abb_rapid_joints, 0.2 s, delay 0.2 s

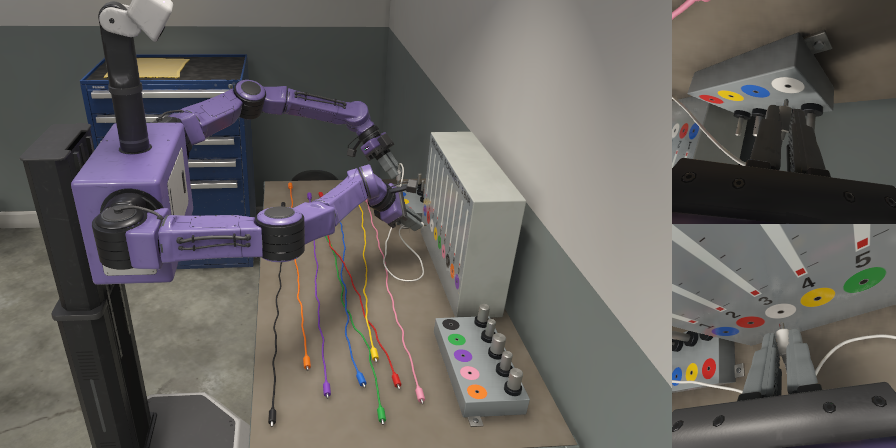R joints 91 6 84 66 -110 -60 -80, 701 77 948, 71 25 -66, 0 -94 -35, 12. L joints 106 51 51 55 -10 -55 -49, 706 408 937, 55 -45 -70, 64 77 0, 12. Torso joints 700. Base. Camera 382 -1207 1684, 8 87 -50, 100 -8 2
T_ROB_R: MoveAbsJ [90.6,6.0,83.9,66.0,-109.8,-59.8,-80.0], vmax, fine, tool0;
T_ROB_R: g_MoveTo 12.4;
T_ROB_L: MoveAbsJ [106.4,51.2,51.4,54.6,-10.4,-55.2,-49.3], vmax, fine, tool0;
T_ROB_L: g_MoveTo 12.4;
Set_torso [700.1];
Set_base [0.0,0.0,0.0];

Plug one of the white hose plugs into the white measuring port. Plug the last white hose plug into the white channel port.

T_ROB_R: MoveAbsJ [90.1,3.2,83.6,59.6,-108.7,-57.6,-83.9], vmax, fine, tool0;
T_ROB_R: g_MoveTo 0.0;
T_ROB_L: MoveAbsJ [103.7,50.0,51.6,52.7,-9.5,-54.9,-50.8], vmax, fine, tool0;
T_ROB_L: g_MoveTo 0.0;
